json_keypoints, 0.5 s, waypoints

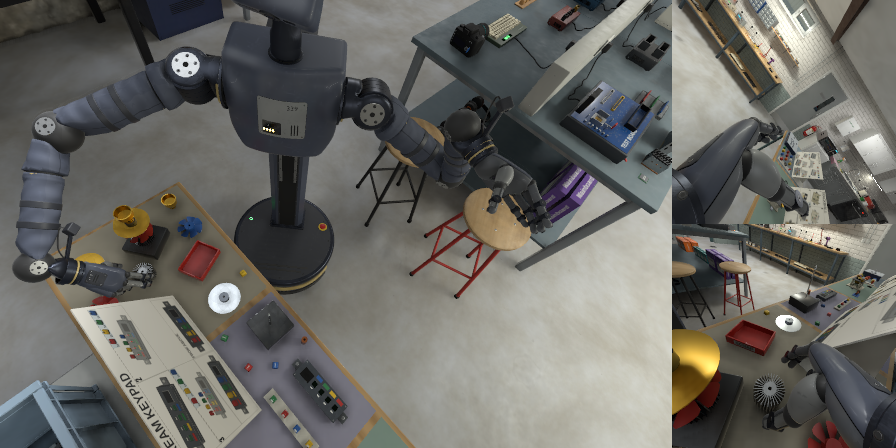R 465 -376 892, -39 12 -91, 30 95 0, 81, tips 15 -1 125, 23 95 126, 6 95 126, -10 40 66, -21 40 60. L 429 485 1369, 100 -9 -3, -8 -99 14, 96, tips 15 12 123, 21 -106 124, 4 -106 125, -13 -107 122, -28 -104 102. Base. Camera 751 85 1847, -47 10 -87, -5 99 14
{"right": {"points": [511.6, -390.3, 1001.0, 449.5, -424.5, 891.7, 479.7, -327.7, 891.3], "thumb": [14.9, -1.5, 124.8], "index": [23.3, 95.2, 125.7], "middle": [6.3, 94.7, 125.8], "ring": [-9.6, 39.9, 66.3], "little": [-21.1, 39.6, 59.7]}, "left": {"points": [309.5, 495.3, 1372.8, 424.4, 427.8, 1376.8, 433.7, 542.3, 1360.7], "thumb": [15.0, 12.0, 123.1], "index": [21.1, -105.6, 124.2], "middle": [4.0, -106.2, 125.3], "ring": [-12.6, -106.9, 121.5], "little": [-28.1, -104.4, 102.2]}, "base": [0.0, 0.0, 0.000]}

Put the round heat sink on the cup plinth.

{"right": {"points": [498.0, -384.0, 964.0, 437.2, -414.3, 854.6, 465.1, -325.1, 854.3], "thumb": [15.0, 2.4, 124.9], "index": [23.2, 91.8, 125.7], "middle": [6.3, 88.9, 125.3], "ring": [-9.7, 39.9, 66.1], "little": [-20.9, 39.5, 59.8]}, "left": {"points": [309.1, 495.1, 1373.1, 424.0, 427.6, 1377.1, 433.3, 542.1, 1361.0]}, "base": [0.3, 0.0, 0.000]}
